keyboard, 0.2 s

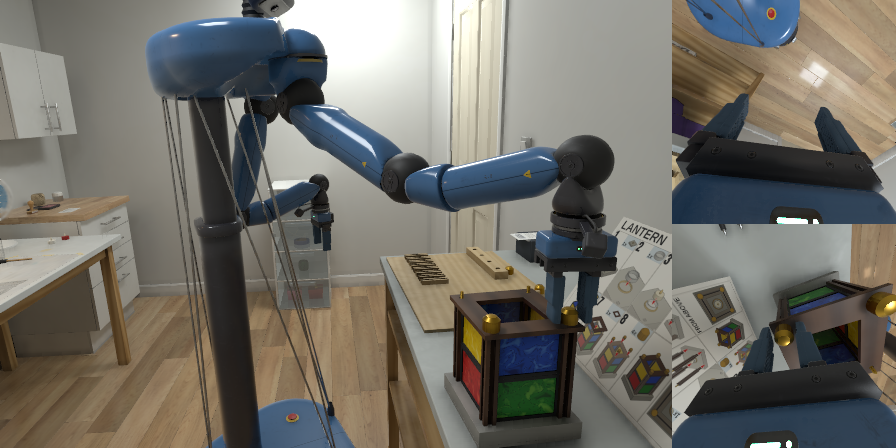R 334 306 622, 0 100 0, -100 0 6, 33. L -73 471 1611, 0 100 0, -36 0 93, 94. Base. Camera 512, -1 24 97, 100 5 0

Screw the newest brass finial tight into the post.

R> q21 x33
